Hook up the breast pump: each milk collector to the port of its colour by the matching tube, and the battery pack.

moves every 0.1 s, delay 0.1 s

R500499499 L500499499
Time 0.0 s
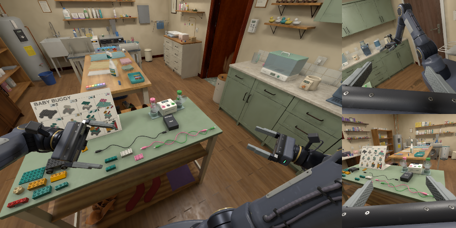C539 R585601342423507563563498578110e584541276 L454578312599507493490540409110e395548242

B502498500
B509491500
B518482501
B527473501
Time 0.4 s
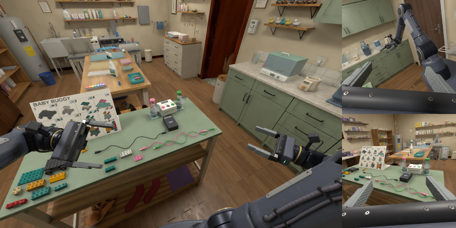C539 R585601342423507563563497578110e584541276 L454577312599507493491540409110e395548242

B534466501
B539460501
B543456501
L501500500 B545454501
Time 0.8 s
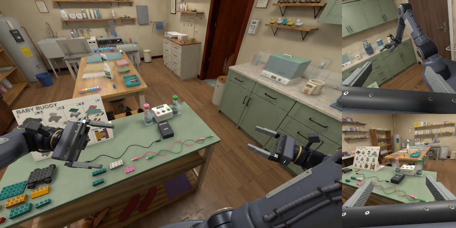C539 R585601342423507563563498578110e583541273 L454578312599507493491540409110e393548240

B545454501
B544455502
B541459502
B536463501
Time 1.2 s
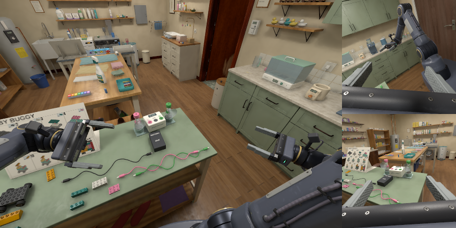C539 R585602342423507563563498578110e583541273 L454578312599507493490540409110e393548239

B530470500
B521478500
B513487501
hold
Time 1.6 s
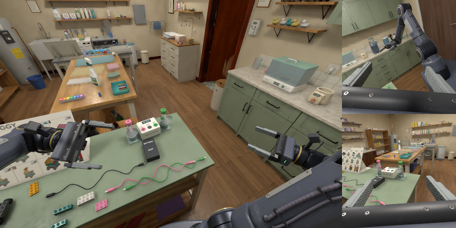C540 R585602342423507563563498578110e583541274 L454578311599507493490540409110e394548240

hold
hold
hold
L512496506499499502460
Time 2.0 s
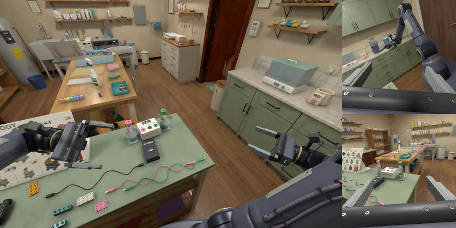C539 R585601342423507563563498578110e584541276 L454578312599507493490540409110e395548242

L524492511498498504460
R500499498 L537492517494496509460
L544496522491493514460
L548502524490492516460
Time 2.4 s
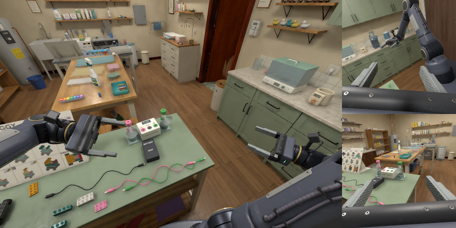C539 R585601342423507563563498578110e584541276 L466575318599516496491533406080e397546245

L547508523491491514460
L547514523491490513472
L546520523492490513500
L544526522492491513500
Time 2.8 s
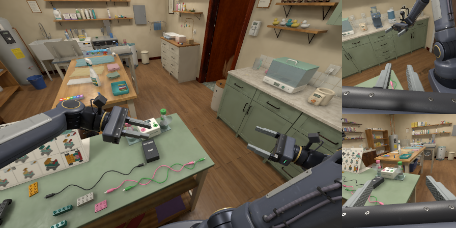C539 R585601342423507563563498578110e584541276 L486580328593536504497518402030e404544252

L541531521493491512500
L536536519494491511500
L532540517495491510500
L529544515495491509500
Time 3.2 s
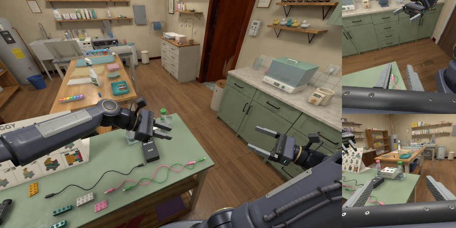C539 R585601342423507563563498578110e584541276 L503594337585552510507508401030e412544266

L526548513495491509500
L521550511496492508500
L517551509497493507500
L513548507497494506500e518512524
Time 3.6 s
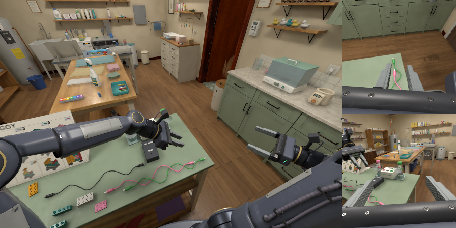C539 R585601342423507563563498578110e584541276 L514615343576563515518503402030e422547278

L511544505497495505500e516512522
L508541504498496504500e514513521
L506537503499497503500
L505536502500497502500
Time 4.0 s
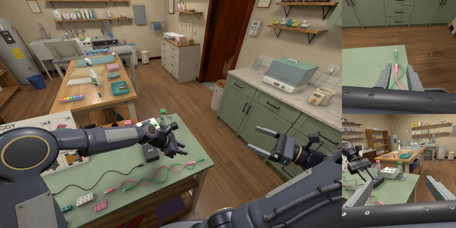C539 R585601342423507563563498578110e584541275 L519633346571569517524500403030e429552288

L505535501500498502500
L504531501499498502500
L503525501
L501514500
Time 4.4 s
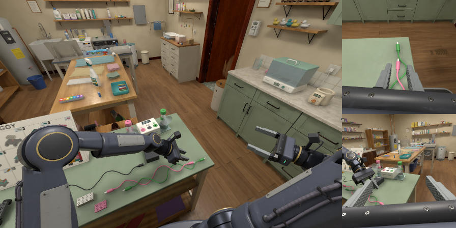C539 R585601342423507563563498578110e584541275 L521648347568571519527500404030e433558295

hold
hold
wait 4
L499498498
hold
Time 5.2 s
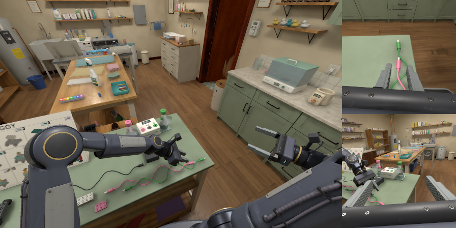C539 R585601342423507563563498578110e584541275 L521650348568571519527500404030e433561297

hold
hold
L505508500500499500493
L511517502
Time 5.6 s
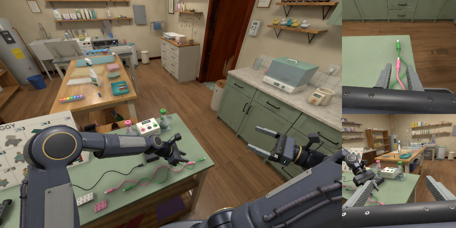C539 R585601342423507563563498578110e584541275 L522650348568571519527500404030e433560297

L514522503500500501500
L514522504
L511520502
L507517501500499500500
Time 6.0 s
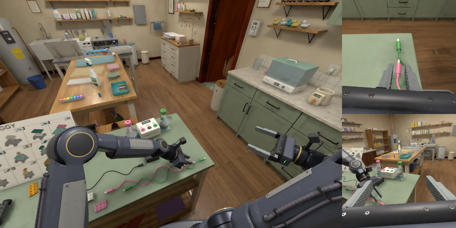C539 R585601342423507563563498578110e584541275 L528659349567571519527500404023e439566302

L503513500
L502511499
L500508500
L500506499
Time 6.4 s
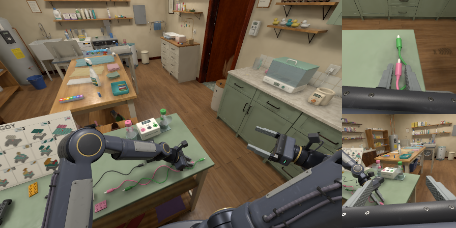C539 R585601342423507563563498578110e584541275 L529665349567571519528500404023e441571305

L499502499
hold
hold
L500499499501500500477
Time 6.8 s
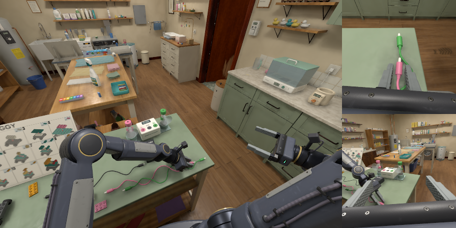C539 R585601342423507563563498578110e584541275 L529667350567571520528500404023e441573306

hold
L500499498500500500500
hold
L499499499
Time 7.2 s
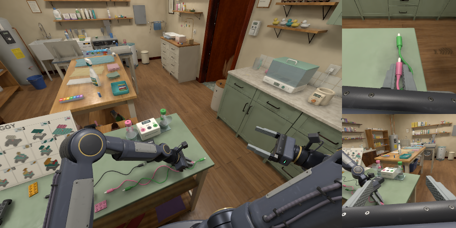C539 R585601342423507563563498578110e584541275 L529666349567571520528500404012e441572306

hold
hold
hold
L495487502
L490474505
